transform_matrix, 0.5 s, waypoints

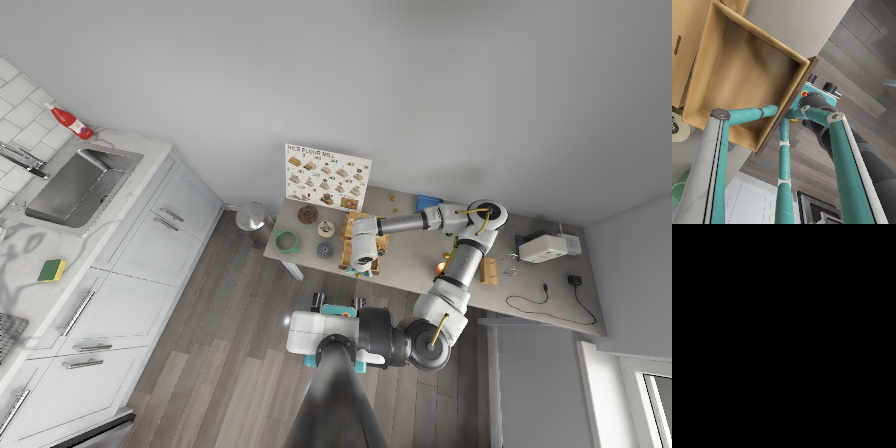R 264 -70 103, -1 -2 -100, -100 7 1, 5, tips 0 -16 198, 4 3 196, -4 3 197. Base. Camera 41 0 1081, 40 5 -91, 11 -99 0
matrix: -0.067 -0.998 -0.015 0.264 -0.997 0.067 -0.024 -0.070 0.025 0.013 -1.000 0.103; gripper: 0.005; thumb: 0.000 -0.016 0.198; index: 0.004 0.003 0.196; middle: -0.004 0.003 0.197
base: 0.000 0.000 0.000

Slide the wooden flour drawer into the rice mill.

matrix: -0.076 -0.997 -0.012 0.263 -0.997 0.076 -0.022 -0.069 0.023 0.011 -1.000 0.064; gripper: 0.044; thumb: 0.000 0.026 0.178; index: -0.013 -0.026 0.182; middle: 0.015 -0.026 0.180
